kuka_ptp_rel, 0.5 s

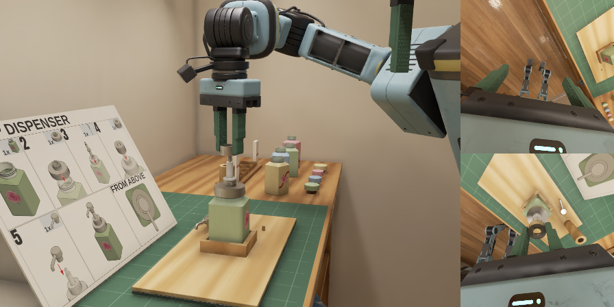R joints -24 125 59 105 110 -86 -156, 485 -319 208, -1 -1 -100, 33 -94 0, 32. L joints 144 24 -77 97 117 -109 81, 425 80 356, 0 0 -100, 0 -100 0, 110. Torso joints 382. Base. Camera 824 421 349, -41 -89 -19, -91 42 0

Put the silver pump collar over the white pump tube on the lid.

R: PTP_REL {A1 -4.29, A2 -0.81, A3 -0.45, A4 1.71, A5 -3.65, A6 3.67, A7 1.20}
R: GRIP(20.3)
